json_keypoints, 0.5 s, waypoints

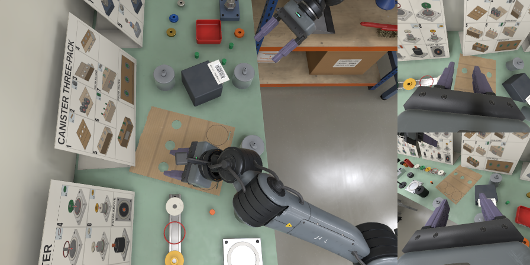R 564 -150 286, 62 52 -59, 64 -77 0, 71. L 779 206 258, 69 -9 -72, -13 -99 0, 44. Base. Camera 716 353 954, 1 -32 -95, -99 -12 3
{"right": {"points": [489.6, -211.8, 356.9, 534.8, -114.5, 286.4, 593.5, -184.6, 286.6]}, "left": {"points": [696.4, 217.3, 344.3, 774.7, 174.6, 257.9, 782.9, 237.6, 257.6]}, "base": [0.0, 0.0, 0.000]}

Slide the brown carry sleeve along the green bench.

{"right": {"points": [489.4, -212.0, 234.8, 534.6, -114.7, 164.2, 593.3, -184.7, 164.4]}, "left": {"points": [696.0, 217.2, 222.2, 774.2, 174.5, 135.7, 782.5, 237.6, 135.5]}, "base": [-0.2, 0.1, 0.000]}
